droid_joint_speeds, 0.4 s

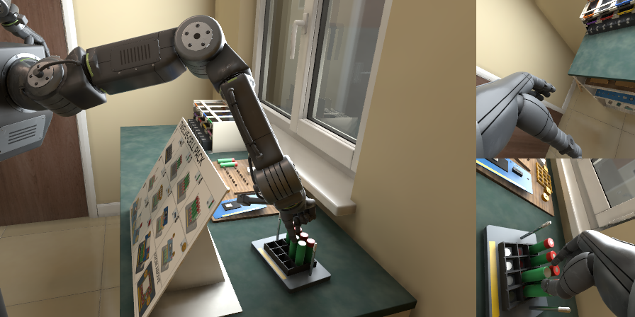R joints 142 61 97 84 -85 -65 -154, 142 -721 88, 3 -25 -97, 99 -9 5, 13, tips 13 21 104, 13 59 105, 5 36 61, -8 34 55, -18 33 49. L joints -11 129 32 126 99 -57 59, 447 227 348, 0 0 -100, -100 0 0, 81, tips 13 10 103, 18 -89 104, 3 -90 105, -11 -90 102, -24 -88 86. Torso joints 701. Base. Camera -478 -746 500, 90 24 -38, 28 -96 6

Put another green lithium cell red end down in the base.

[0.03, -0.50, 0.11, 0.48, 0.02, 0.07, -0.13, 0.83, 0.000, 0.000, 0.000, 0.000, 0.000, 0.000, 0.000, 0.003, -0.001, 0.000, 0.000, 0.000, -0.001, 0.000, 0.002, 0.00, 0.01, 0.00, 0.00, 0.00, 0.00, 0.00, 0.00, 0.000, 0.000, 0.000, 0.000, 0.000, 0.000, 0.000, 0.000, 0.000, 0.000, 0.000, 0.000, 0.000, 0.000, 0.000, 0.000, 0.000, 0.000, 0.000]
